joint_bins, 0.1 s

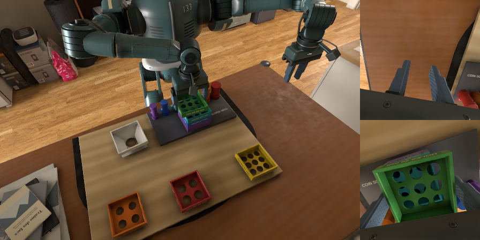R joints 109 15 -103 100 -73 79 -105, 401 0 142, 0 0 -100, 12 -99 0, 99. L joints 110 70 -96 103 -81 101 -141, 424 369 196, 1 1 -100, 10 -100 -1, 33. Torso joints 336. Base. Camera 913 -119 683, -63 9 -77, 21 98 -5

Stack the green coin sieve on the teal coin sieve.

127 125 128 127 127 128 127 208 128 128 128 128 128 128 128 76 128 128 128 128
